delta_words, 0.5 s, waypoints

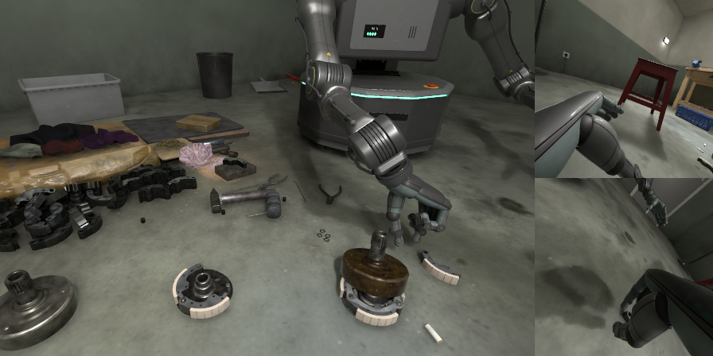R 312 395 479, 4 98 -18, 97 0 25, 13, tips 18 34 148, 18 78 150, 8 52 89, -12 48 79, -26 46 71. L 817 271 670, -68 46 -56, -47 31 83, 114, tips 18 13 147, 25 -124 148, 5 -124 149, -15 -125 145, -33 -123 122. Camera 432, 1 47 88, 100 -2 0

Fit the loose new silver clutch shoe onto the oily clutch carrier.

R right 27 up 26 near 39 tipnear 17 ccw 4 tipright 1 close 1t500500500i500499499m500500500r500500499l501500500 L tipaway 0
